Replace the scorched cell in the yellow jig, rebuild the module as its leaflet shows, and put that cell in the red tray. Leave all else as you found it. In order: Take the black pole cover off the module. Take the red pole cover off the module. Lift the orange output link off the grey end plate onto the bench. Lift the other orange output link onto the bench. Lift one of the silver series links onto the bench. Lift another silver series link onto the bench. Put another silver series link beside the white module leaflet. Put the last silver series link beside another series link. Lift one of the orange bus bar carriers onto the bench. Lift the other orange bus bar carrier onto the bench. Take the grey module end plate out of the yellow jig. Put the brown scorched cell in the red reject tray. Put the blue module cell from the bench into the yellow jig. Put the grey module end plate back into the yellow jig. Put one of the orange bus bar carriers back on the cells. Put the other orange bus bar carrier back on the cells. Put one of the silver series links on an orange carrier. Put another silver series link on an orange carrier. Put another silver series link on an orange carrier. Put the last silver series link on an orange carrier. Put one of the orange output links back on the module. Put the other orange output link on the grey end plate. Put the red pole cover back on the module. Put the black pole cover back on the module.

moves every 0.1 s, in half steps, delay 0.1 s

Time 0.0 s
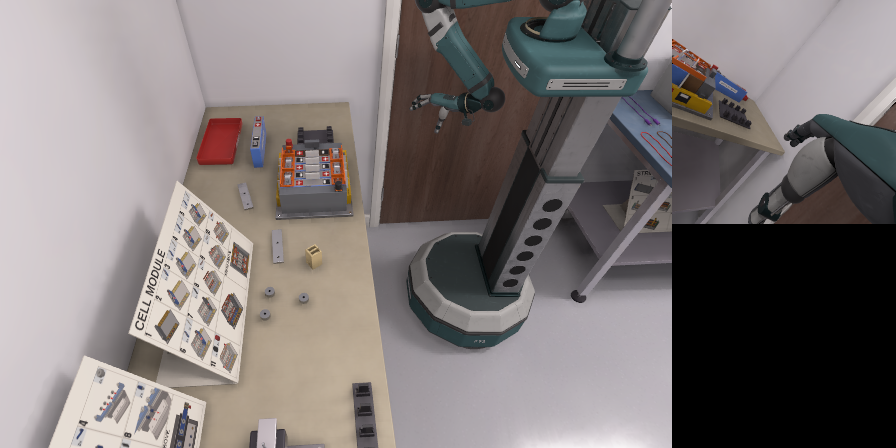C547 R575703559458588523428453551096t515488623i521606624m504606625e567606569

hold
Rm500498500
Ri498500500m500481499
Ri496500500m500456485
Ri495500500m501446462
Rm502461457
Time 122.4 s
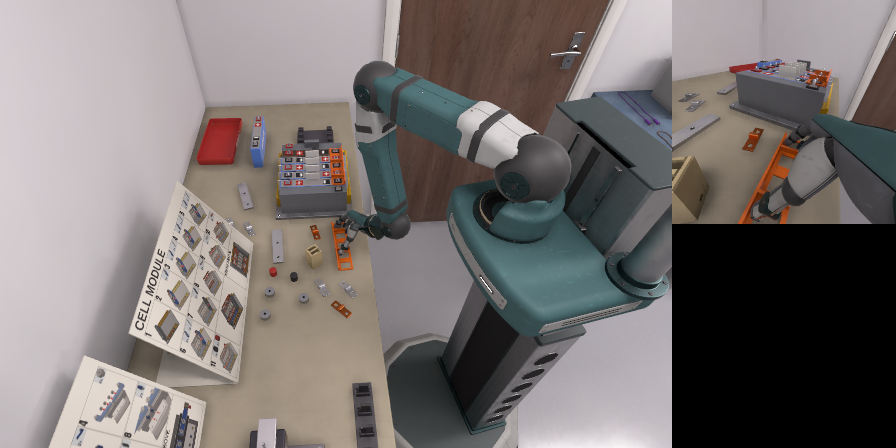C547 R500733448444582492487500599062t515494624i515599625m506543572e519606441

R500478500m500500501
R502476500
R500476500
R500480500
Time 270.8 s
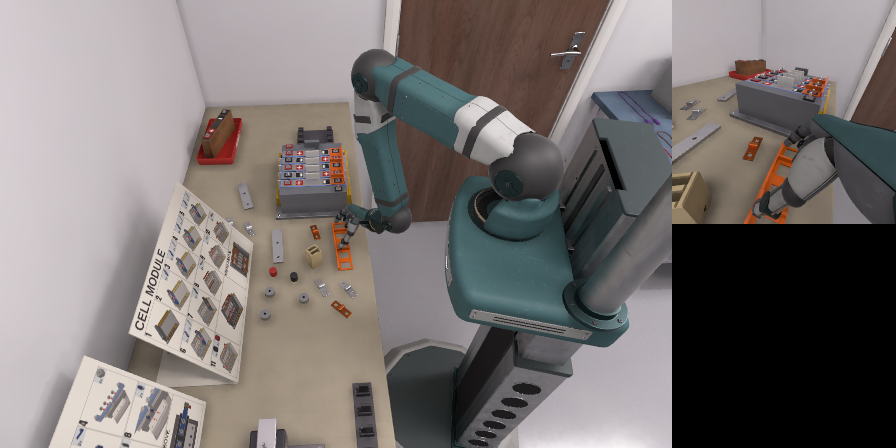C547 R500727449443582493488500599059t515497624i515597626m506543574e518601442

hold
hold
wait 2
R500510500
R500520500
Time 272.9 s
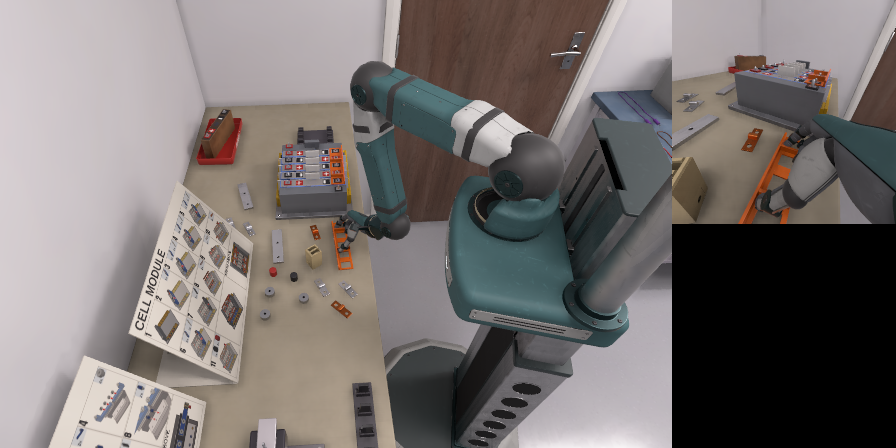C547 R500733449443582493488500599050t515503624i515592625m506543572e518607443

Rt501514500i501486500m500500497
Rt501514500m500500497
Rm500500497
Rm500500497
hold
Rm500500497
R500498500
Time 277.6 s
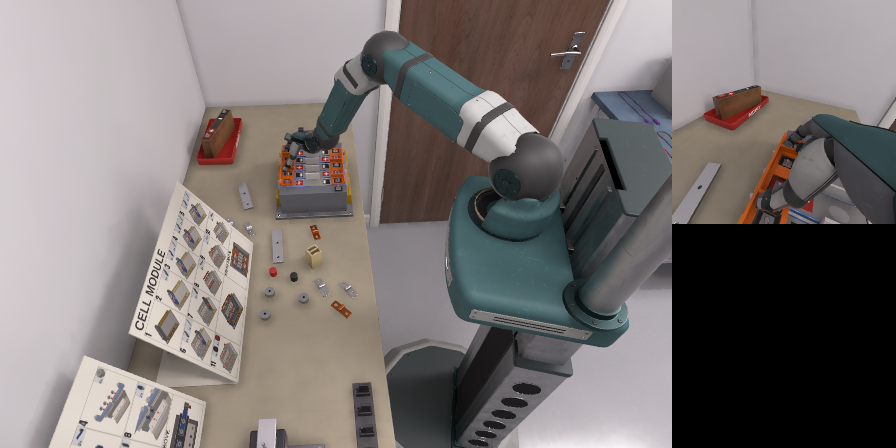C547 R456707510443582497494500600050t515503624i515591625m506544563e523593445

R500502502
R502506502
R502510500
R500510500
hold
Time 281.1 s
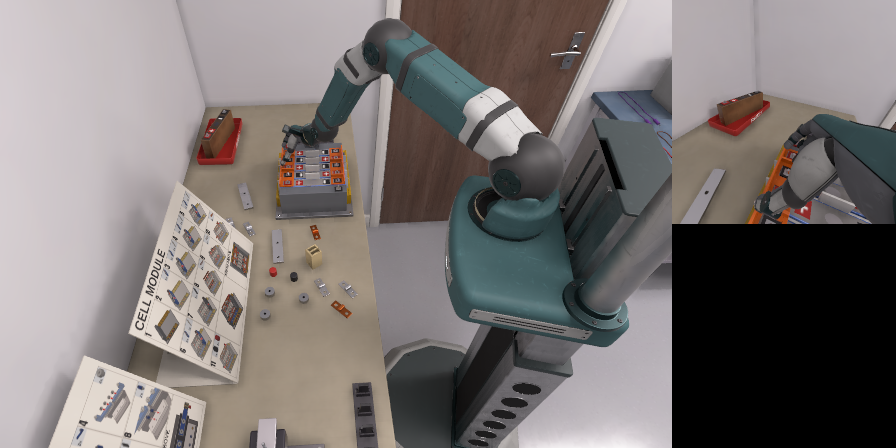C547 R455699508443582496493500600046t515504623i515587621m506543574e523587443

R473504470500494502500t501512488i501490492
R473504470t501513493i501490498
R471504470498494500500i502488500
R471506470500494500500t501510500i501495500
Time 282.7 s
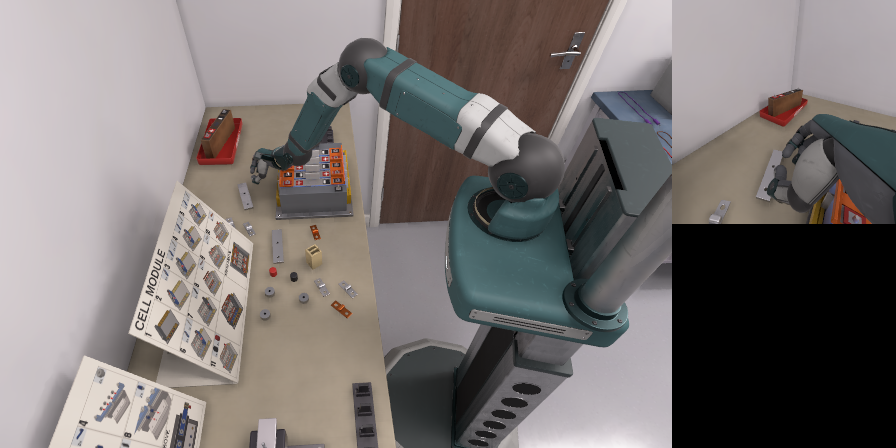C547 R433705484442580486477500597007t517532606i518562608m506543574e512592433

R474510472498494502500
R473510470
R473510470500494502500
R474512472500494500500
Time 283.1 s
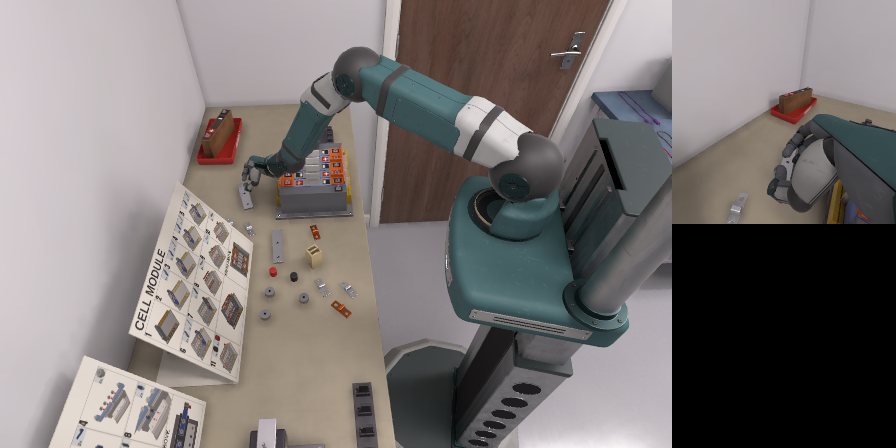C547 R427707477442580484473500596007t517532606i518563608m506543574e509595430

R474516474500494500500
R476518473
R480524477498496502500
R481526481500496502500
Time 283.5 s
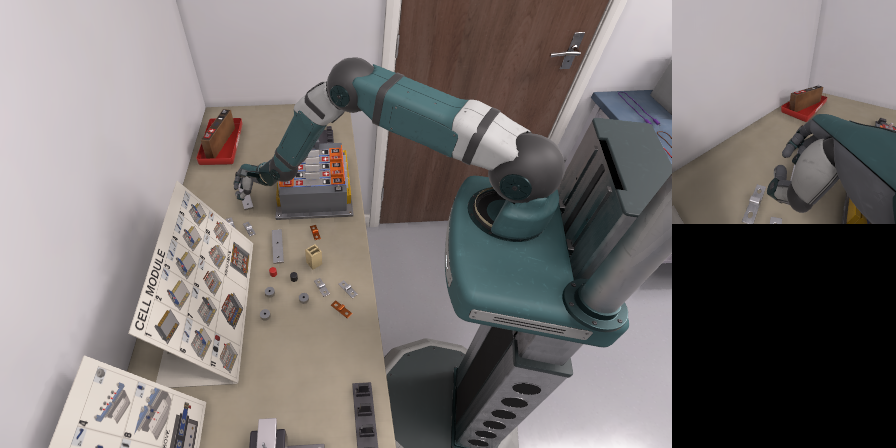C547 R422710471442579481469500595007t517532606i518563608m506543574e506599427

R485534484
R488536490
R495538493
R497538494500500500500
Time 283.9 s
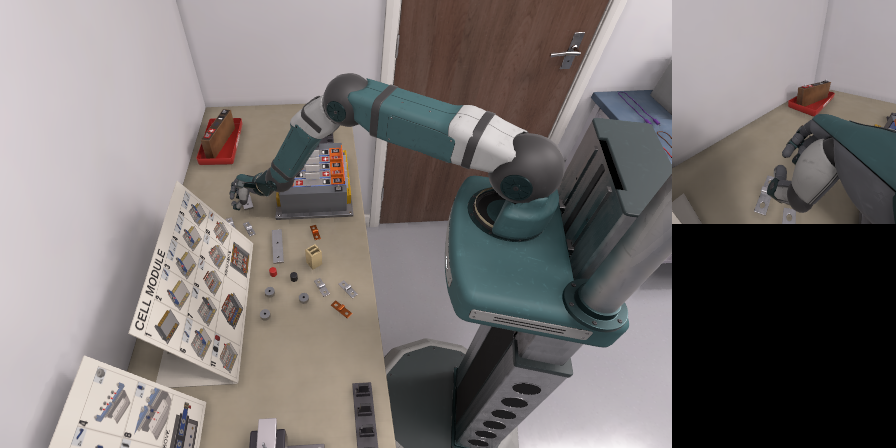C547 R418717468442579480467500594007t517532606i518563608m506543574e505606426

R497540496
R498538500
R500536500
R502532500
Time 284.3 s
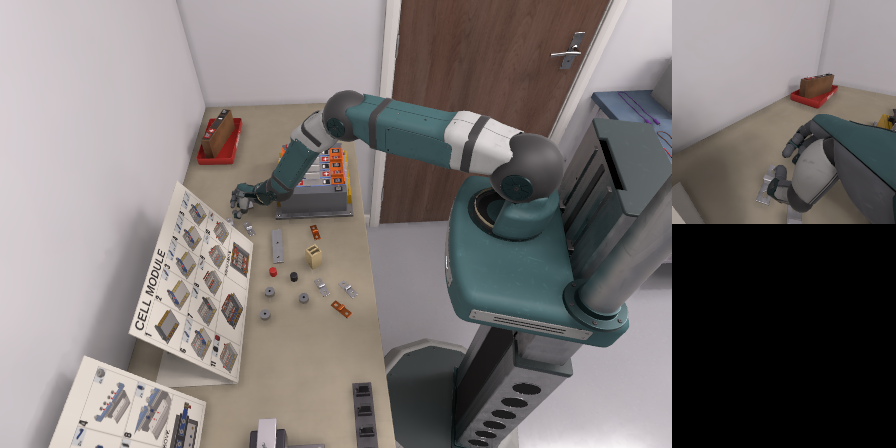C547 R418725467442579479467500594007t517532606i518563608m506543574e504614425

R502526500
R500516502
R500508502
hold
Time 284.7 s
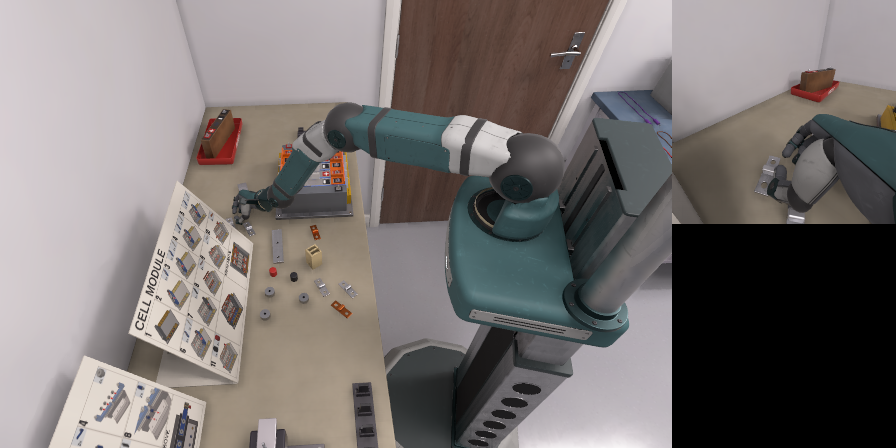C547 R418731467442579479467500594007t517532606i518563608m506543574e505620425

hold
R500500500500500500500
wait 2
R489508496500498500500
R478516491
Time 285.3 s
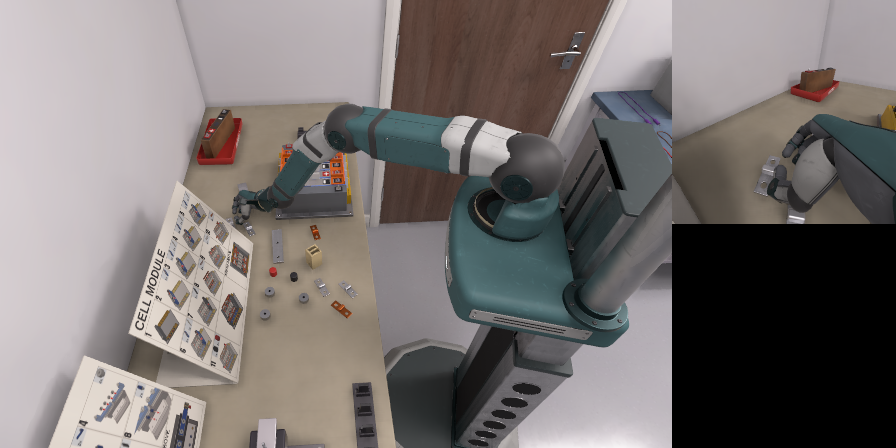C547 R418731467442579479467500594007t517532606i518563608m506543574e505621425

R478520491500498502500
R487518494500498502500
R494516499
R498512500
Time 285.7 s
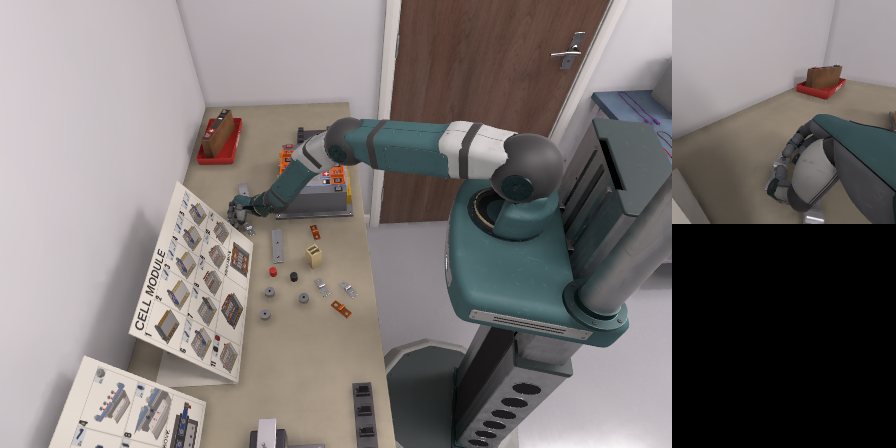C547 R414735466442578478465500594007t517532606i518563608m506543574e505627423

R500506500
hold
hold
hold
Rt500505500i500495500
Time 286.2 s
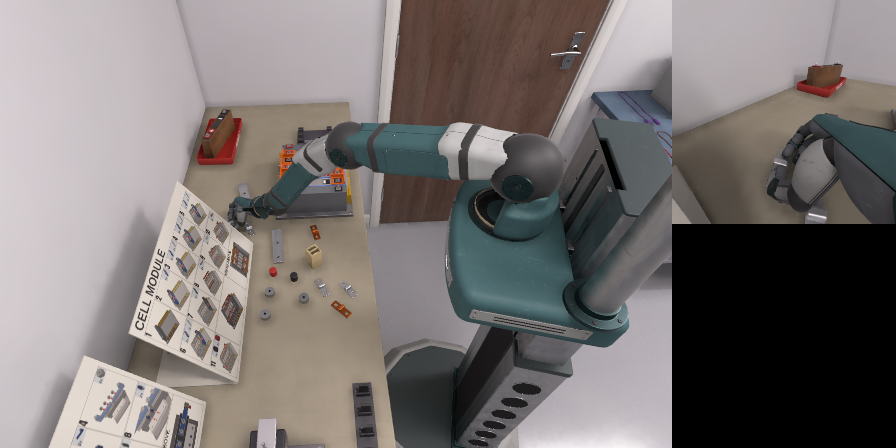C547 R414737466442578478465500594007t517532606i518563608m506543574e505629423

hold
Ri500495500
Ri501495500
Rt500498499i500499499
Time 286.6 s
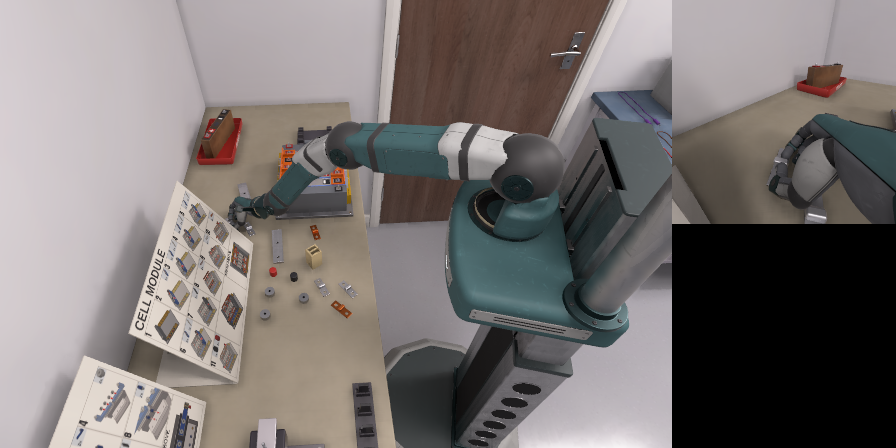C547 R414737466442578478465500594000t517536607i518558608m506543574e505629423

Rt501500498i501498498m500500498
Rt501503497i501497497m500500497
Rm500500497
Rt500504499i500496499m500500497
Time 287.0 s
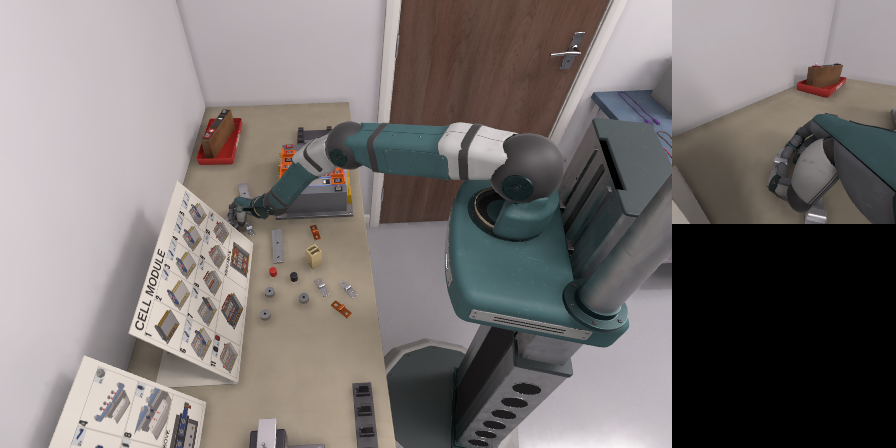C547 R414737466442578478465500594000t518535605i519557607m506543572e505629423

Rm500500497
Rm500500497
Rt501505498i501495498m500500497
Rm500500497
hold
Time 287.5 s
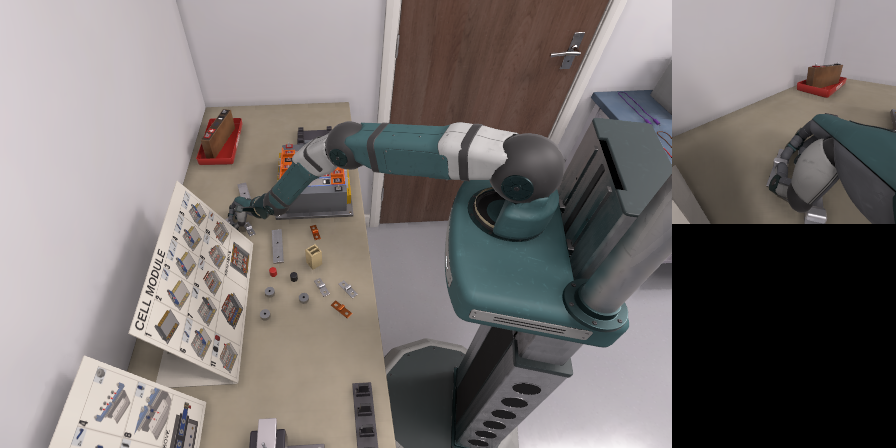C547 R414737466442578478465500594000t518535606i519556608m506543568e505629423

Rt500505498m500500497
hold
R500496500
R500490500m500501499
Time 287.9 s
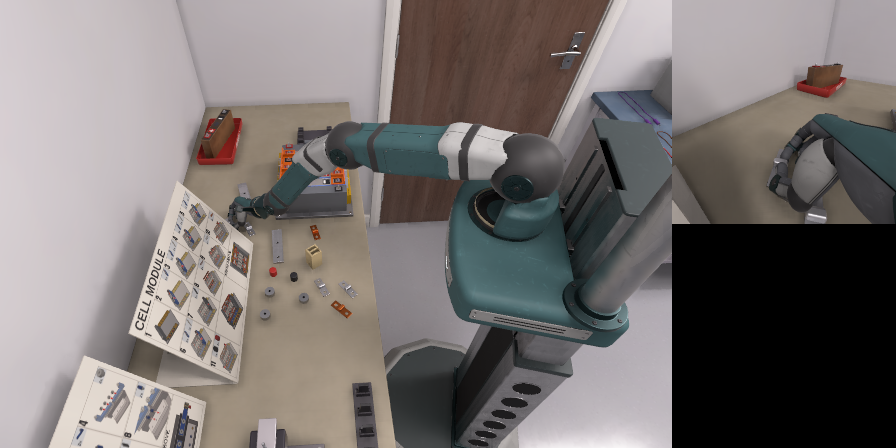C547 R414736466442578478465500594000t518535606i519556608m506543564e505629423

R500480500
R500472500
R500470500
R500474500
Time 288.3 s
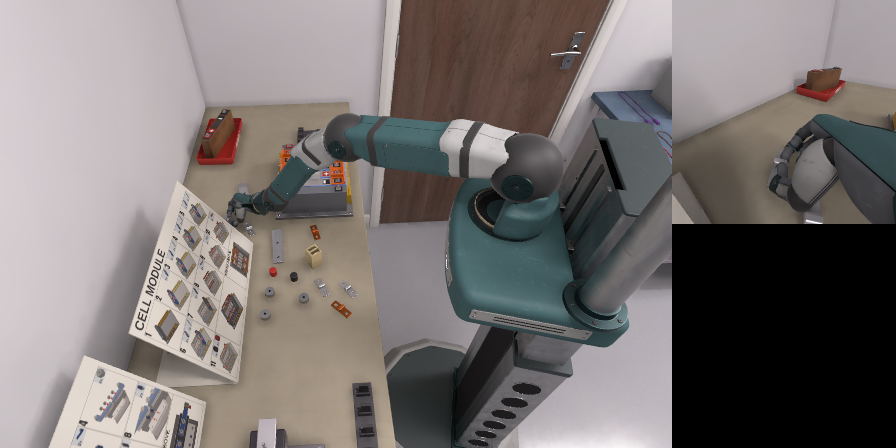C547 R414732466442578478465500594000t517535606i519556608m506544563e504625423

R500478500
R498484500
R500490500
hold
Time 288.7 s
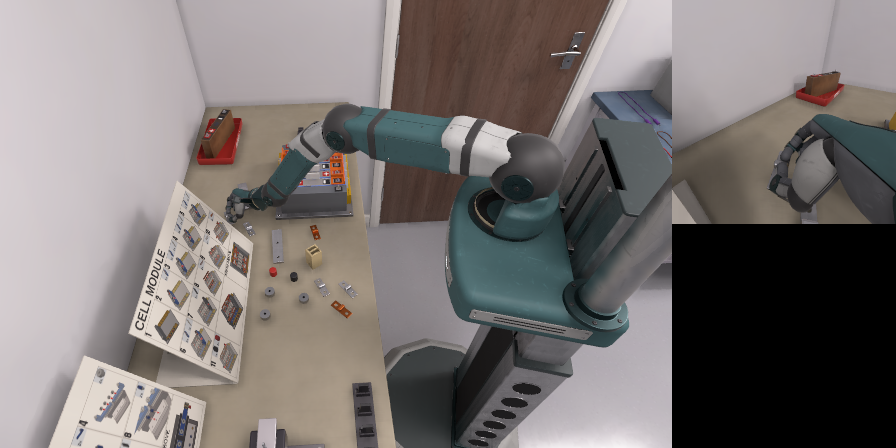C547 R414728466442578478465500594000t517535606i519556608m506544563e504620424

hold
hold
R500484500
R503462504500500500500
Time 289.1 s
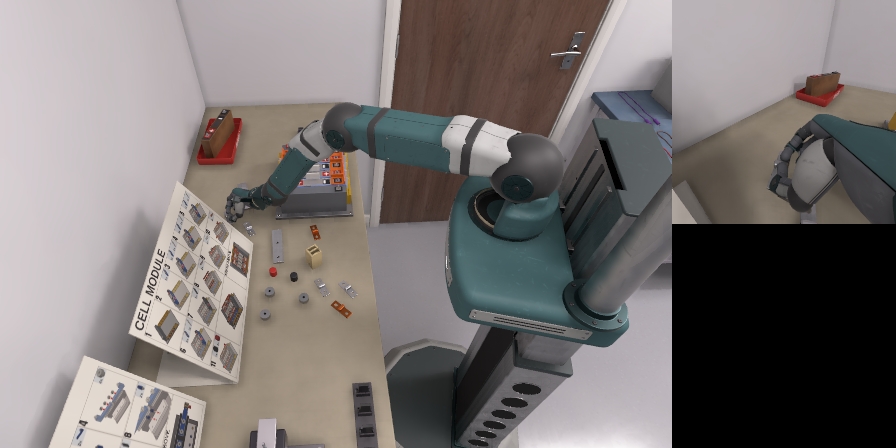C547 R414727466442578478465500594000t517535606i519556608m506544563e504619424

R512440512500502500500
R524428525500506500500
R540430540498510500500
R554442553498514502500
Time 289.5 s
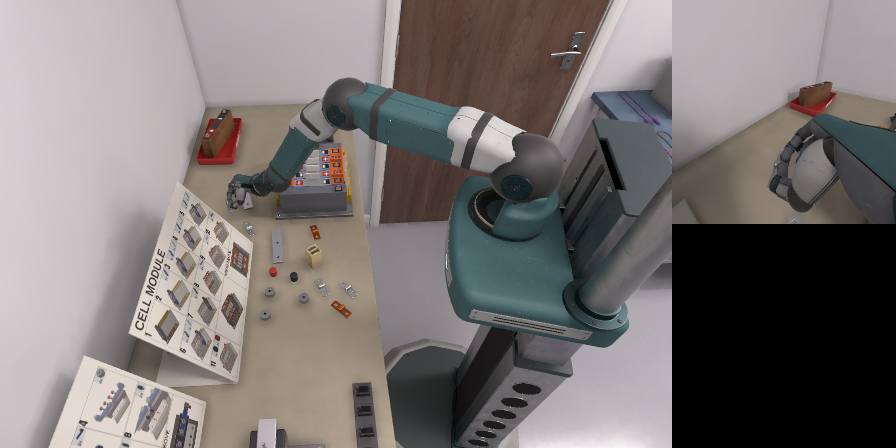C547 R417714470441578480468500595000t517535606i519556608m506544563e504607426

R564456561498516502500
R569466567498516502500
R569474571500518502500
R569478573500518502500
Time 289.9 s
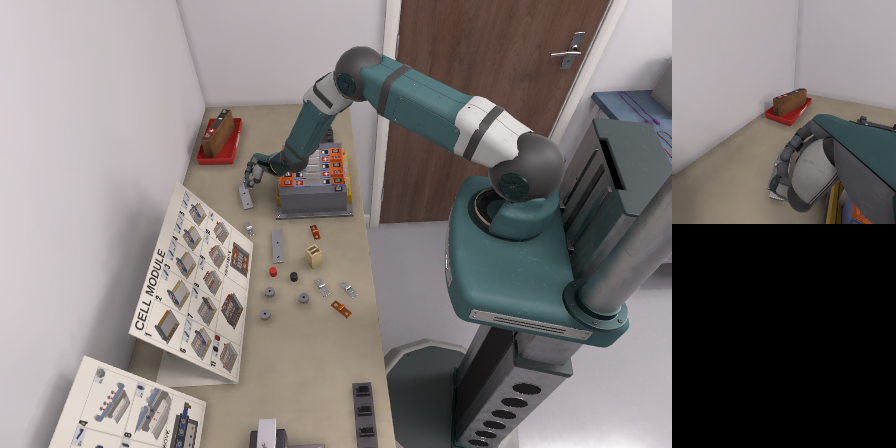C547 R431705483437577487480500598000t517535606i519556608m506544563e510595432

R571484572498518502500
R573488572498518502500
R573492572500518502500
R569496569500518502500
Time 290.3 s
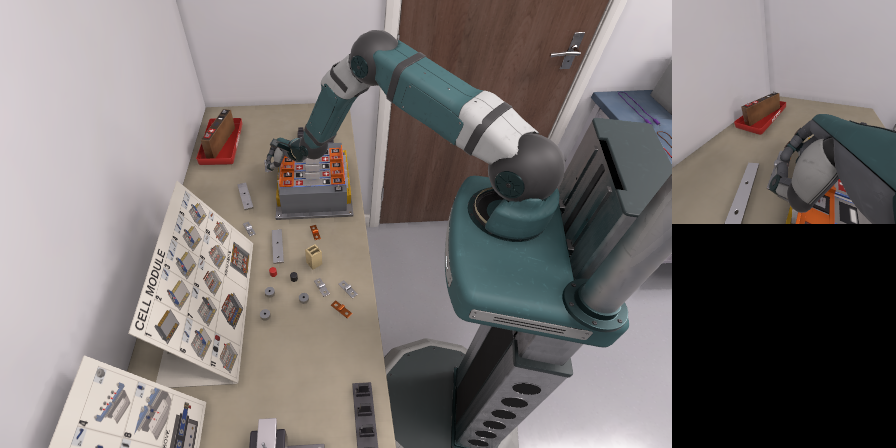C547 R446702499435576495493501600000t517535606i519556608m506544563e517590439

R557502558500514502500
R545506544500512502500
R528514526
R514520514
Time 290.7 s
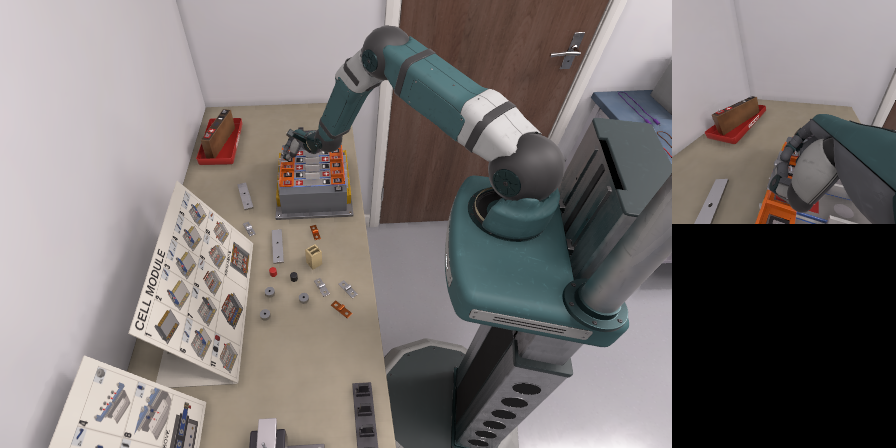C547 R456703510433574501503501600000t517535606i519556608m506544563e523591444

R507520507500502500500
R502514502
R500506500
Rt502504499i501495497m500501499
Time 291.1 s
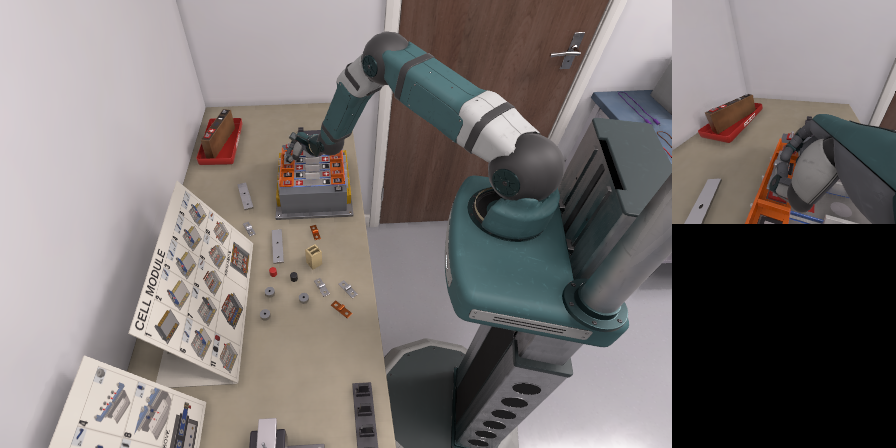C547 R457706511433574502504501600000t517535606i519556608m506544563e524594446

hold
hold
hold
R502508500500498498500t499503499i500497498m500500501
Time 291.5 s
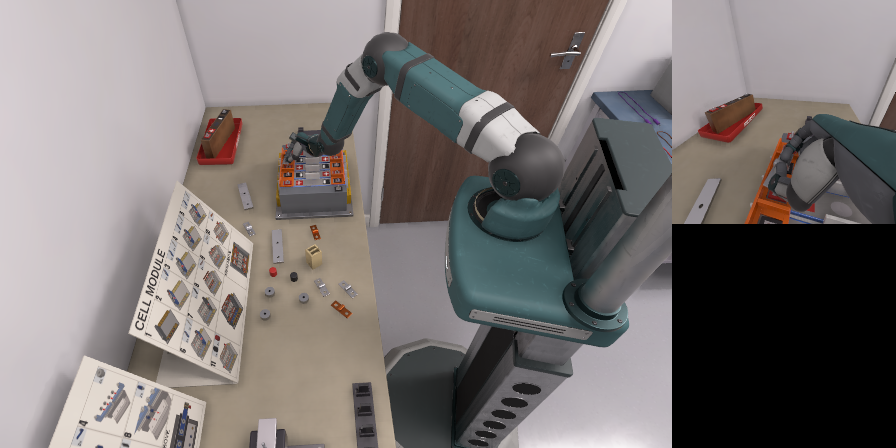C547 R457706511433574502504501600000t519535606i519556608m506545562e524594446

R502518500501498496500t499502499i500498499m500499503
R502520500m500499504
R500516500
R500512500m500500502
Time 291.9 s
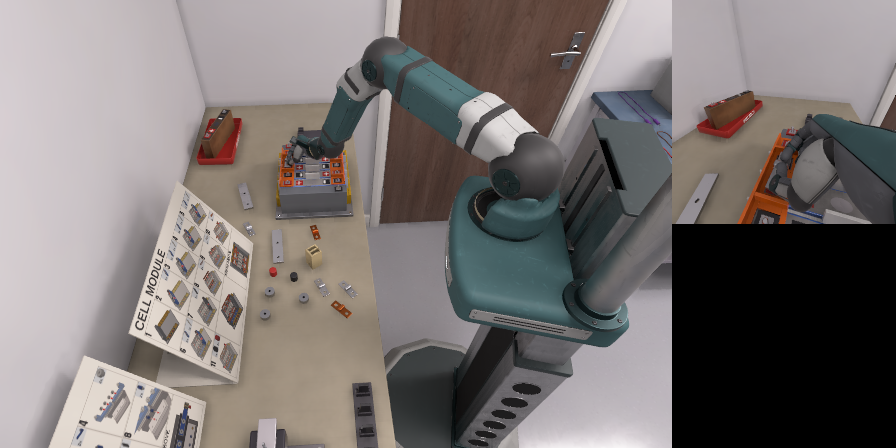C547 R458710511434575502502500600000t518535606i519556608m506544565e523596446

R500510500
Rm500500501
Rt500503499i500497499
Rt500504499m500500499
Ri501496498m500500498
R500504500t500505498m500501498
Ri501495498m500501498
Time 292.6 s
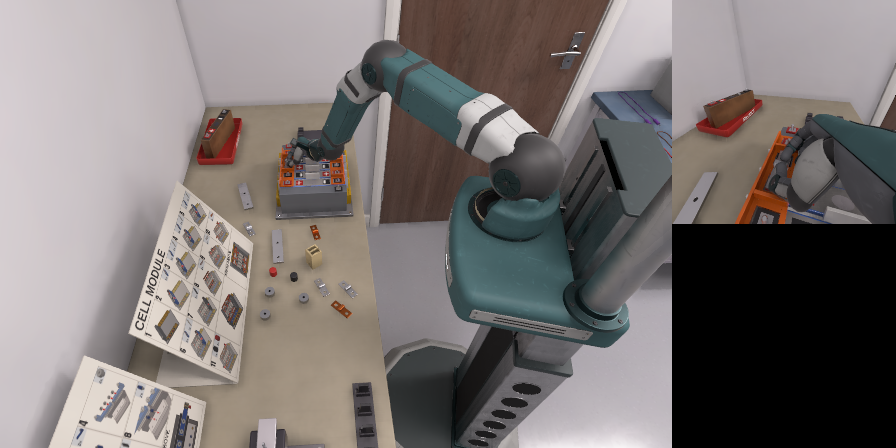C547 R458711511434575502502500600000t518535606i519556608m506545565e523598446

Rm500501498
hold
Rt500504498i501497498
Rt500501499i500499499
Rt500499500i500501500m500500501
Rt500496501i499503500
Rt500496500i500504500
Ri500503500
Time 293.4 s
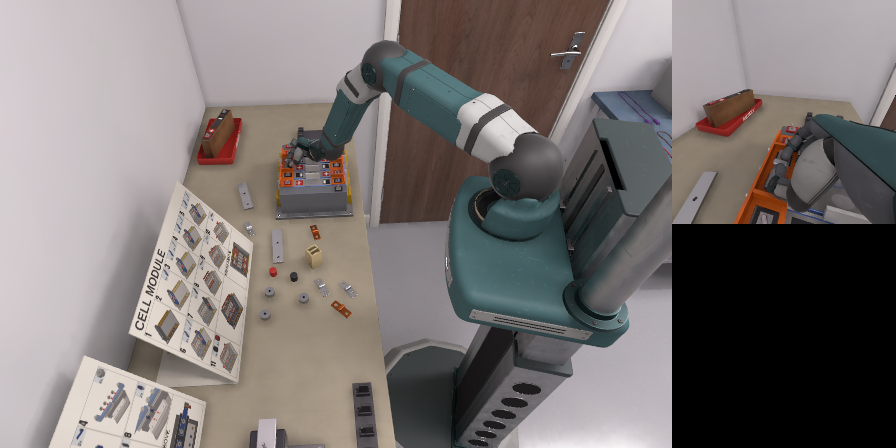C547 R458711511434575502503500600004t519533606i519557607m506545564e523598446

R502500500
R506492499
R512484500500502500500t499499501
R516476500t499501501i499502501m500499502
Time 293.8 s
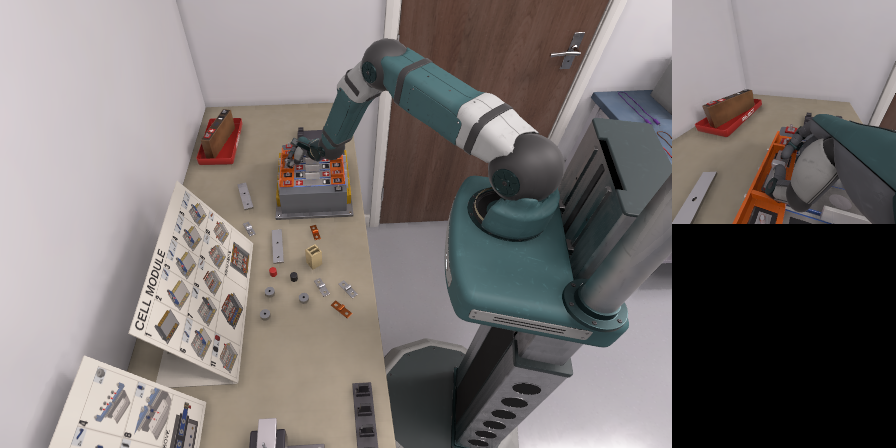C547 R459710511435576502503500600007t519531606i519560607m506545564e524598446

R518476499500502500500i499502500m500499505
R514480500500502500500m500499507
R510488499m500500506
R504492499m500500502
